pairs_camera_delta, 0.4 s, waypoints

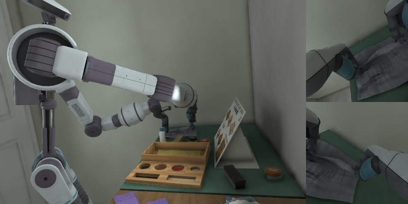R 285 176 1486, 15 98 14, 28 -18 94, 0, tips 20 47 153, 26 65 155, 9 56 79. L 98 212 1523, 19 97 14, -22 18 -96, 2, tips 22 -45 153, 24 -79 155, 9 -55 86. Base. Camera 475, -13 -98 -15

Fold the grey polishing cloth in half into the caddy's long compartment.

R: position x=+0 y=+0 z=+0 thumb thumb_x=+3 thumb_y=+12 thumb_z=-4 index index_x=+2 index_y=-15 index_z=-6 middle middle_x=+0 middle_y=+0 middle_z=+0 | L: position x=-3 y=-20 z=-3 rotation rx=-0.1 ry=+0.0 rz=+0.1 grip=+17 thumb thumb_x=+0 thumb_y=+14 thumb_z=+0 index index_x=-1 index_y=-6 index_z=-1 middle middle_x=-1 middle_y=+0 middle_z=+7 | base forward=+0 left=+0 turn_left=+0.0
